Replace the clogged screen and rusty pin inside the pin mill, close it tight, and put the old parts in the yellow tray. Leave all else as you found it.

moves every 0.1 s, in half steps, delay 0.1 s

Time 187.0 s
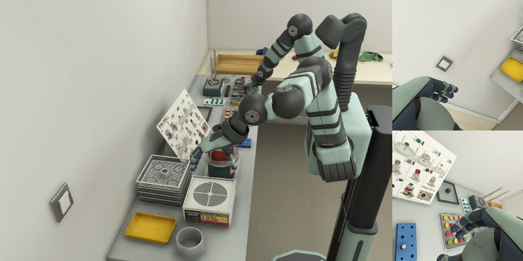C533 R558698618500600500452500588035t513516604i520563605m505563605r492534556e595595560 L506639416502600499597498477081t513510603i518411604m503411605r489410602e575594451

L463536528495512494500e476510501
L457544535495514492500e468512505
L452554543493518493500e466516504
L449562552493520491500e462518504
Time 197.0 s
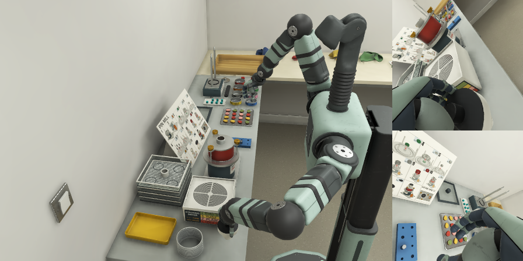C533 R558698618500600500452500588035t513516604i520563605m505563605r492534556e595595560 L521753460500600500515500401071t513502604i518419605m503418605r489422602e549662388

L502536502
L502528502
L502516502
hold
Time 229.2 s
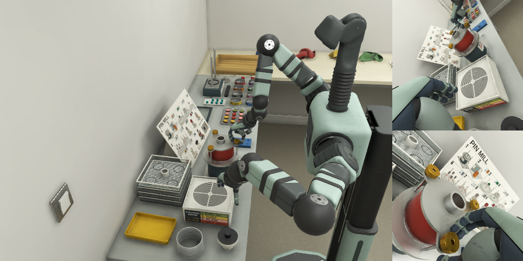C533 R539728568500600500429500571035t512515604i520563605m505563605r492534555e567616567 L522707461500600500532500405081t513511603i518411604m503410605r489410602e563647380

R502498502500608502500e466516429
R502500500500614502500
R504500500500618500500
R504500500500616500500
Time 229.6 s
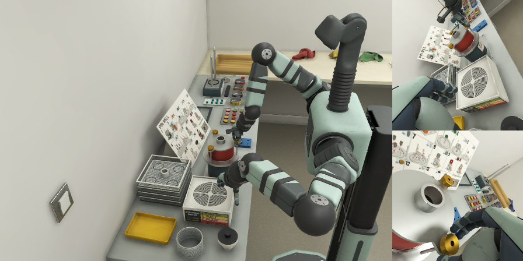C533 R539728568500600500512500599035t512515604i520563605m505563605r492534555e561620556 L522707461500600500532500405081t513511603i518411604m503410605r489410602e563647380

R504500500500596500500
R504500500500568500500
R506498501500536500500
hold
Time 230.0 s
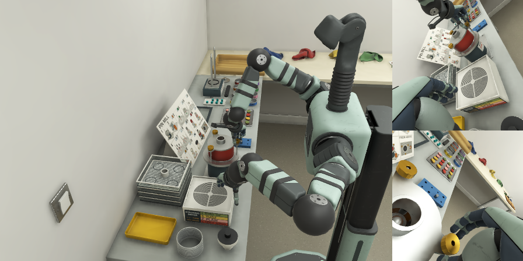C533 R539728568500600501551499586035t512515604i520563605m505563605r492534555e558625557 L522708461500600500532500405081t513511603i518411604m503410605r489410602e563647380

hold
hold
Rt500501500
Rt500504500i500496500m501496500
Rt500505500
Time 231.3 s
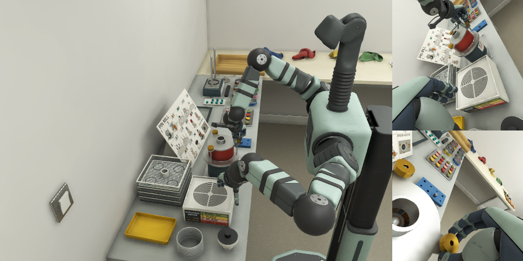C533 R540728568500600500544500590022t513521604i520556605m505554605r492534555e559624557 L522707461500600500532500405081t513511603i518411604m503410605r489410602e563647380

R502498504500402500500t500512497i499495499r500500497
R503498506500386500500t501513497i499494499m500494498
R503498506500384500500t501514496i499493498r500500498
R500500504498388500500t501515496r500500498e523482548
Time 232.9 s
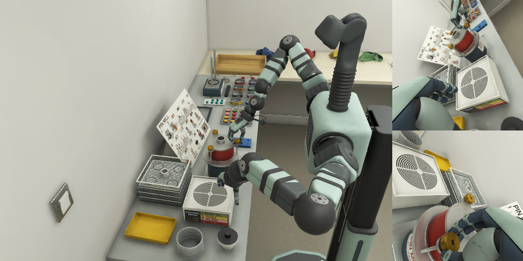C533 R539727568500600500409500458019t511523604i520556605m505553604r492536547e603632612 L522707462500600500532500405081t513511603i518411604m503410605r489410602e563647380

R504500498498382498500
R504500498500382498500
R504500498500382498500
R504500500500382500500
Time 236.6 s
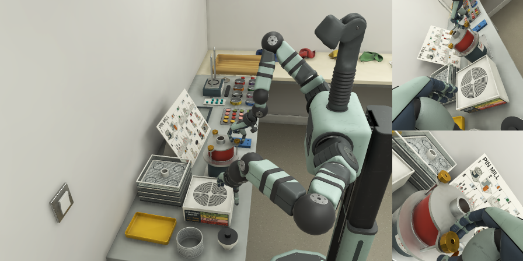C533 R539728568500600500413500550035t512515604i520563605m505563605r492534555e571616576 L522708461500600500532500405081t513511603i518411604m503410605r489410602e563647380

R502498502500592502500e452506392
R502498502500604502500
R502498502500612502500
R504498502500616502500
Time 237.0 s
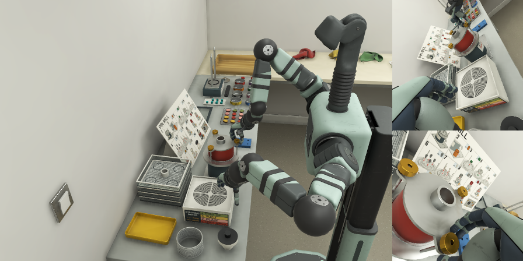C533 R539727568500600500462500593035t512515604i520563605m505563605r492534555e563618558 L522708461500600500532500405081t513511603i518411604m503410605r489410602e563647380

R504500500500618502500
R504500500500606500500
R504500500500578500500e481532514
R504500502500548500500
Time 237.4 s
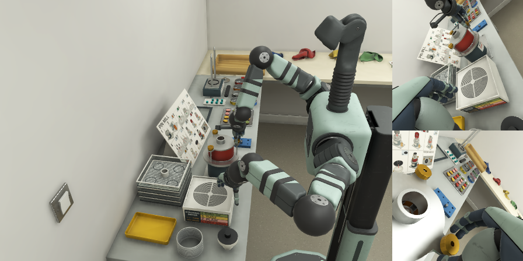C533 R539727568500600500544500590035t512515604i520563605m505563605r492534555e559624557 L522708461500600500532500405081t513511603i518411604m503410605r489410602e563647380

R506500501500522500500
hold
hold
hold
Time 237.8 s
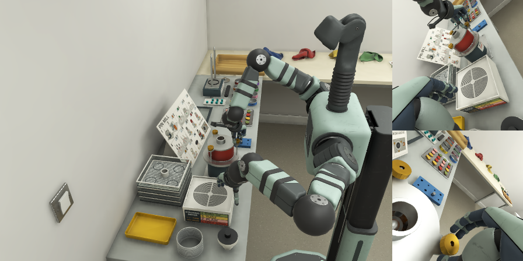C533 R540727568500600501552500585035t512515604i520563605m505563605r492534555e559625558 L522707461500600500532500405081t513511603i518411604m503410605r489410602e563647380

Rt500503500i500498500m500497500
R500500502t500505500i500496500m500495500
R500498502498498500500i500496500
R502498502t500504500i500496500m500495500
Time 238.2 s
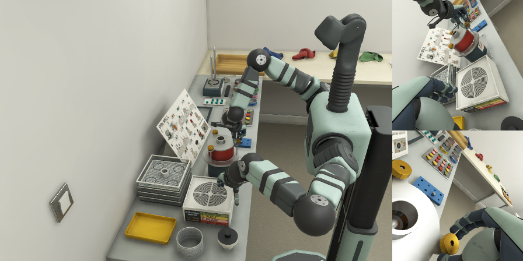C533 R539727568500600500552500586027t513519604i520559605m505559605r492534555e559625558 L522707461500600500532500405081t513511603i518411604m503410605r489410602e563647380

R504498502500498500500t500503500i500496500m500495500
Rt500501500i500496500m500495500
R502500502500498500500t500498500i500496500m500495500
R502500502500494500500t500503500i500499500m500499500
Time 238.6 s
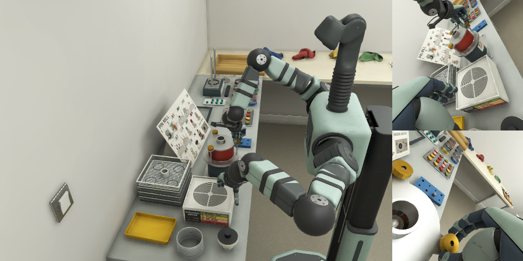C533 R539727568500600500551500586023t513519604i520556605m505555606r492534555e559625558 L522707461500600500532500405081t513511603i518411604m503410605r489410602e563647380

R502500500500484500500t501512498i499496499m500496498r500500499
R502500500500470500500t502520495i499494498m500493497r500500497
R502500502500436500500t501520494i499492497m499492496
R503500506500404500500t500520494i499490497m499490496
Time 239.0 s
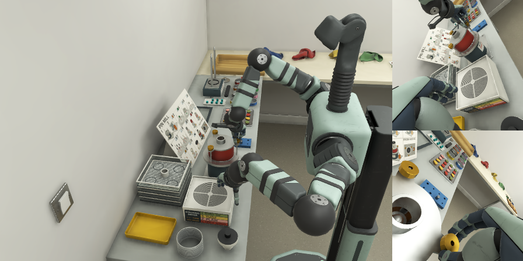C533 R539727568500600500536500593020t514522604i520555605m505555605r492534553e560623556 L522708461500600500532500405081t513511603i518411604m503410605r489410602e563647380

R503500506500388500500r500500498
R503500506500384500500r500500498
R503500506498386498500r500500498e526480552
R503502506498392498500
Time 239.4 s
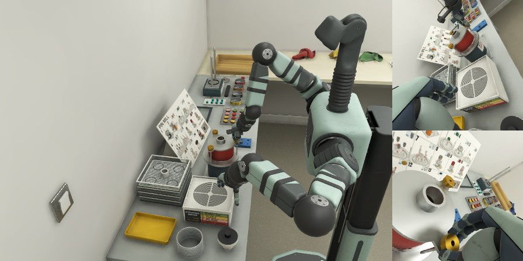C533 R539727568501600500449500586019t514522604i520554605m504554605r492534550e565617560 L522707461500600501532501405081t513511603i518411604m503410605r489410602e563647380

R502502504500408500500r500500498
R504502504500424502500
R504502504500432500500e568522634
R502502504498434498500t499520493r500501499
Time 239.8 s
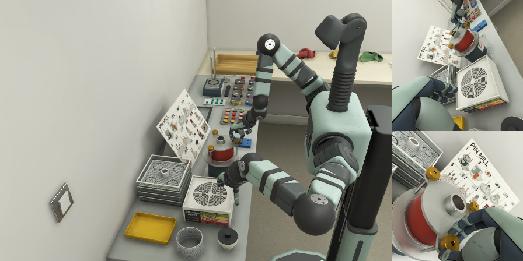C533 R539727568500600500410500543019t514523604i520554605m504554605r492534549e576617583 L522708461500600501532501405081t513511603i518411604m503410605r489410602e563647380

R502504502498434498500
R504504502498434500500
R502504502498434500500
R502504500498424498500t499519494r500501499
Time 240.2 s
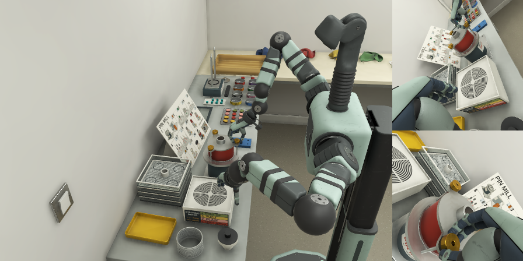C533 R539727568500600500400500503019t514523604i520555605m504554605r492535548e595627606 L522707461500600500532500405081t513511603i518411604m503410605r489410602e563647380

R502504500498408498500
R502504500498394500500
R502502502498386500500
R502502502498382500500
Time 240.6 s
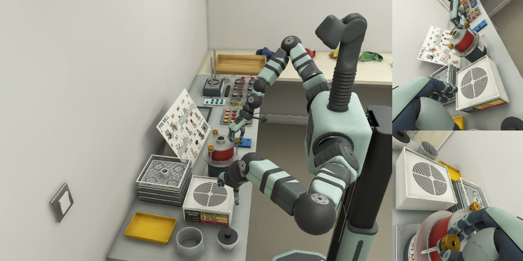C533 R539727568500600501420500441019t513523604i520554605m504554605r492536547e603632612 L522707461500600500532500405081t513511603i518411604m503410605r489410602e563647380

R500502500500382500500
R500502500500382498500
R502500500500382498500
R502500500498382498500
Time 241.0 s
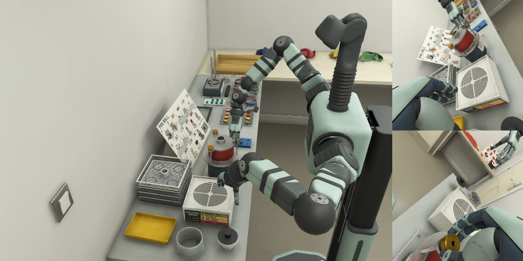C533 R539727568500600501491501400019t513523604i520554605m504554605r492536547e585628602 L522707461500600500532500405081t513511603i518411604m503410605r489410602e563647380

R502500500498382498500
R502500500500396498500
R502500500500422498500
R502498500500450500500
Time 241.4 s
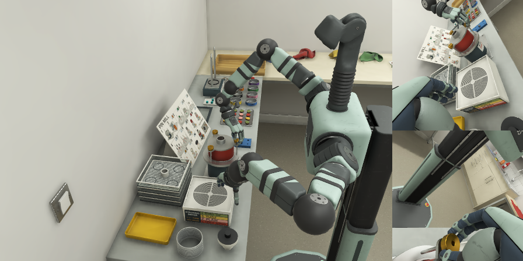C533 R539727568500600500564500423019t513523604i520554605m504554605r492536547e568625583 L522707461500600500532500405081t513511603i518411604m503410605r489410602e563647380

R502500500500476500500
hold
hold
hold
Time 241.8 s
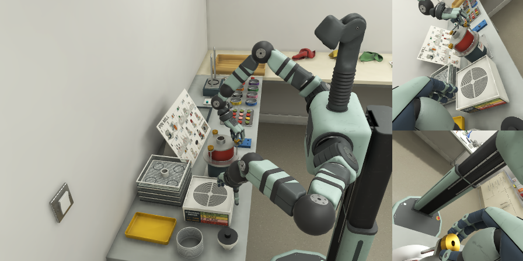C533 R539727568500600500575500434019t513523604i520554605m504554605r492536547e566625579 L522707461500600500532500405081t513511603i518411604m503410605r489410602e563647380

Rt499511497i499495499m501495498
R502500500500502500500t500501500i500499500m500499500
R502500500500504500500t500499500i500501500m500501500
R502500502500506500500e504508516
R502500502500514500500t500500499i500501500m500501500
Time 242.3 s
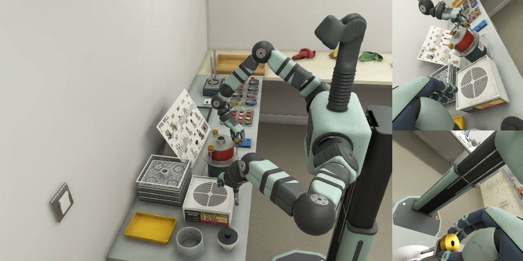C533 R539727567500600500573500432023t513520605i521556605m505556605r492536547e567625580 L522707461500600500532500405081t513511603i518411604m503410605r489410602e563647380

R502500502500530500500t500499500i500501500m500501500
R502500502500564500500t500496500i500505500m499504500
R504500502500596500500t500494500i499508500m500508500r500499504
R504500502500612500500t500496500m500506500
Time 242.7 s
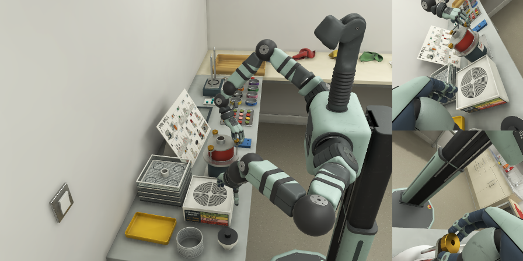C533 R539727567500600501538501408030t513517604i521560605m504560605r492535548e576627594 L522708461500600501532500405081t513511603i518411604m503410605r489410602e563647380

R504500502500616500500i499503500m501503500r500499505
R502500500500616500500r500499504
R502500498500616500500r500499504e595526558
R502500498500616500500
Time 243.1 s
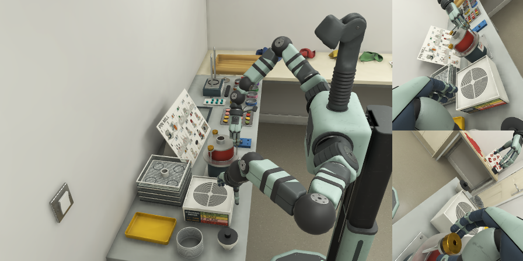C533 R539727568501600500457500410036t513515604i520564605m505563605r492534554e597632610 L522707462500600500532500405081t513511603i518411604m503410605r489410602e563647380

R500500498500616500500
R500498500502616500500
R502498502502612500500
R500498502502596502500
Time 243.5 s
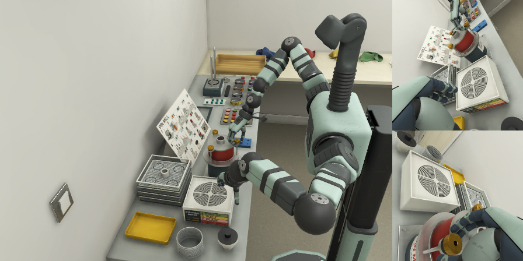C533 R539727568501600500404501471036t513515604i520564605m505563605r492534555e602632611 L522707462500600500532500405081t513511603i518411604m503410605r489410602e563647380

R500500502502580502500
R500498502502570500500
R500498500500568502500e399448400
R500496500500568502500
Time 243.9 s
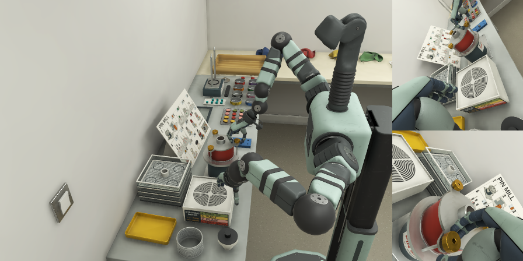C533 R539727568501600500403500523036t513515604i520564605m505563605r492534555e585621596 L522707461500600500532500405081t513511603i518411604m503410605r489410602e563647380

R502496500500566502500
R502496500500568502500
R502498502500580500500
R502498502500594500500e450506393
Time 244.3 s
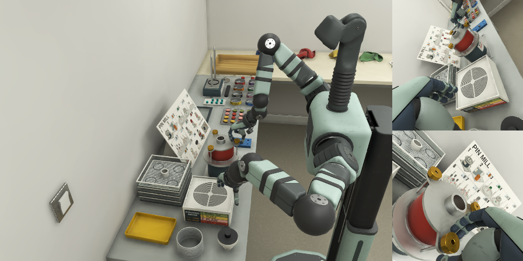C533 R539727568501600500426501567036t513515604i520564605m505563605r492534555e568616569 L522708461500600500532500405081t513511603i518411604m503410605r489410602e563647380

R502498502500604502500
R502498502500612502500
R502500502500616502500
R504500500500618502500
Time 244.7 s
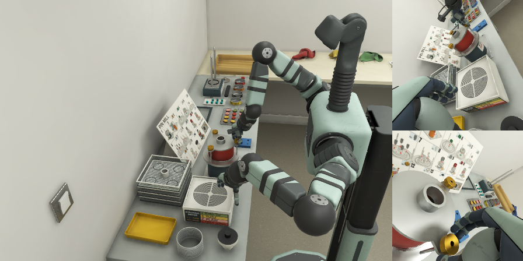C533 R539727568500600500506500600036t513515604i520564605m505563605r492534555e562619556 L522707461500600500532500405081t513511603i518411604m503410605r489410602e563647380

R504500500500604500500e477536508
R504500500500576498500
R506500501500546500500
hold
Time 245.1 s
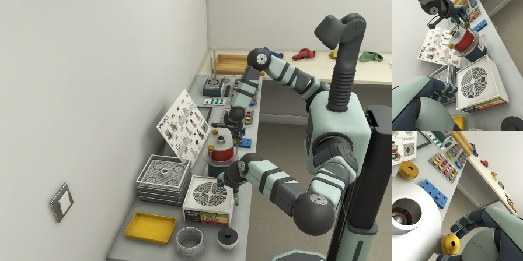C533 R539727568500600500551500586036t513515604i520564605m505563605r492534555e559625558 L522708461500600500532500405081t513511603i518411604m503410605r489410602e563647380

R504498500500504500500
hold
hold
Rt499503500i500497500m500497500
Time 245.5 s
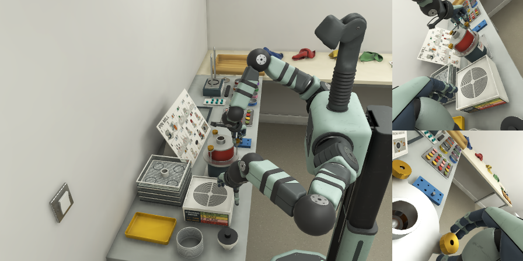C533 R539727567500600501552499585036t513515604i520564605m505563605r492534555e558625558 L522707461500600500532501405081t513511603i518411604m503410605r489410602e563647380

Rt499505500i500495500m500495500
R502500502498498500500i500495500m500495500
Rt500504500i500495500m500495500
R504498502500498500500t500504500i500495500m500495500
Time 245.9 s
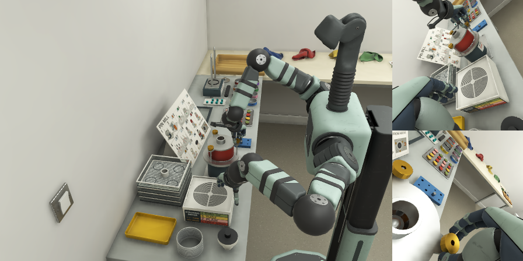C533 R539727567500600500552500586025t512520604i520558605m505557605r492534555e558625558 L522707461500600500532500405081t513511603i518411604m503410605r489410602e563647380

Rt500504500i500495500m500495500
R502500502500496500500t500499500i500499500m500495500
R502500502500494500500t500502500i500498500m500499500
R502500502500486500500t501510498i500495499m500497498r500500499
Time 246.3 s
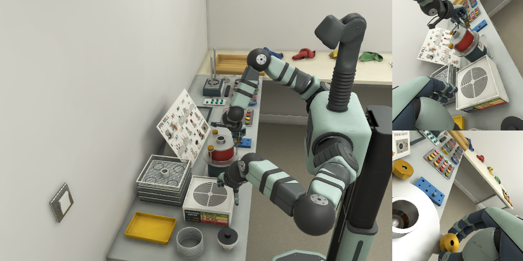C533 R539727568501600500548499588022t512520605i520556606m505554606r492534555e559625558 L522707461500600500532500405081t513511603i518411604m503410605r489410602e563647380

R502500502500470502500t502517496i499492498m500494497r500500497
R502500502500436502500t501515496
R500500504500404500500t501515496i499492498m500493498
R500500504500388498500r500500498
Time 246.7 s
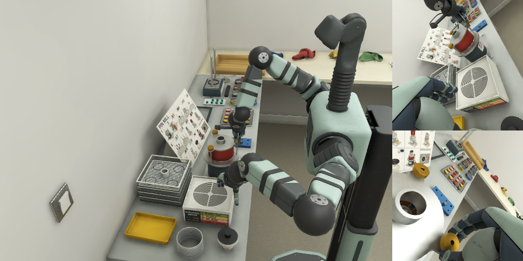C533 R539727568500600500509500600019t513522604i520555606m505553605r492534552e561621556 L522707461500600501532501405081t513511603i518411604m503410605r489410602e563647380

R500500504500384500500r500500498e523476526
R500500504498386500500t501516495i499491497r500500498
R500502502498392500500t501518495i498490497m500492497r500500498
R500502502500408500500t502520493i498489496m500492496r500500498
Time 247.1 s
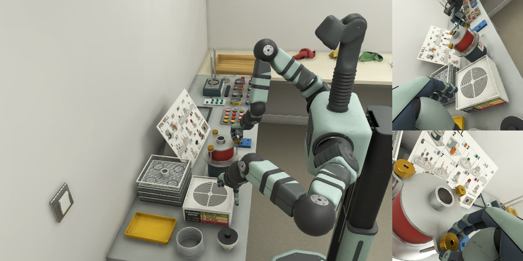C533 R539727568500600500434500575019t513522605i520554605m505553605r492534550e567616565 L522707461500600500532500405081t513511603i518411604m503410605r489410602e563647380

R502502500500422500500r500501498
R502502500500432500500
R502502498498434500500
R502502498498434498500
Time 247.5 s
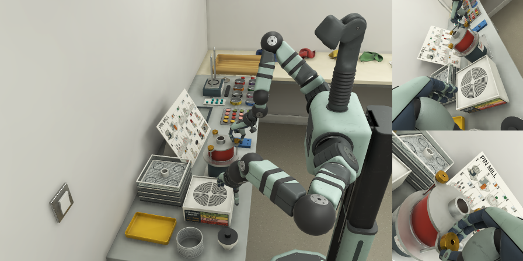C533 R539727568500600501405500532018t513523604i520555605m505553605r492535548e580619590 L522707461500600500532500405081t513511603i518411604m503410605r489410602e563647380

R502502498498434498500t501519494m499491497r500501499e603560620
R504502496498432500500
R504502496498424500500
R504502496500410498500
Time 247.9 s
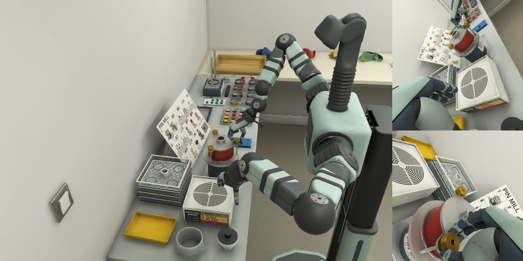C533 R539727568500600500403500476018t512523604i520555605m504553605r492536547e600630610 L522707462500600500532500405081t513511603i518411604m503410605r489410602e563647380

R504502496500398498500
R504502496498388498500
R504502498498384498500
R504502498500382498500
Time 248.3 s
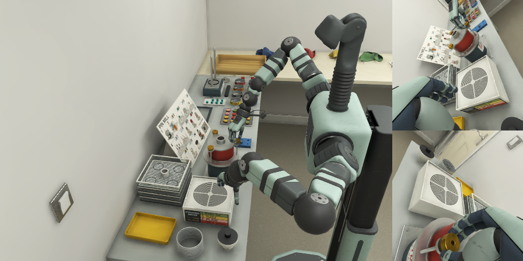C533 R539727568499600500449500414018t512523604i520555605m504553605r492536547e601632611 L522707462500600500532500405081t513511603i518411604m503410605r489410602e563647380

R504500500500382498500
R504498500500382498500
R504496500500382498500
R504496500500382498500
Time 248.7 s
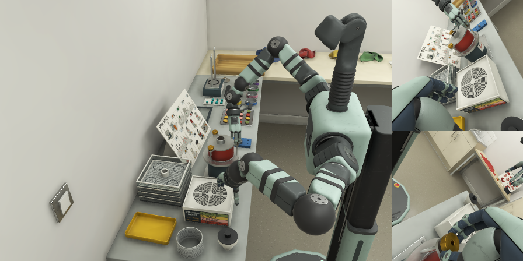C533 R539727568500600500531500405018t512523604i520555605m504553605r492536547e581628598 L522708461500600500532500405081t513511603i518411604m503410605r489410602e563647380

R504494500500392498500
R504494500500418500500
R504494500500450500500
R504496502500478500500
